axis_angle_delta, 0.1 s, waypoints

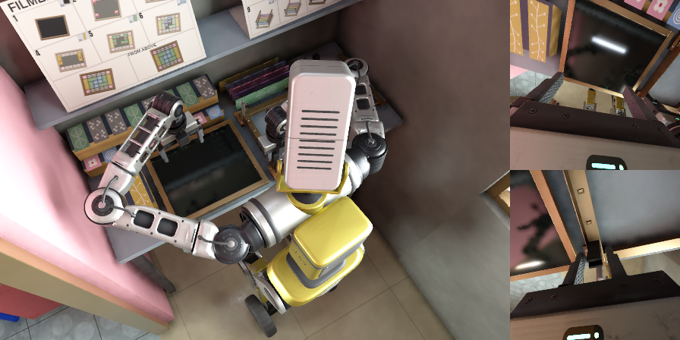R 298 -103 896, 1 0 -100, -11 -99 0, 38. L 403 167 1054, 0 0 -100, 0 -100 0, 110. Base. Camera -214 311 2049, 39 -25 -89, -56 -83 -1

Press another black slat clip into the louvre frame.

right position: 0.0 0.0 -0.1; rotation: 0.05 0.31 0.95 0.6
left position: 0.0 -0.1 0.0
base: 0.0 0.0 0.0
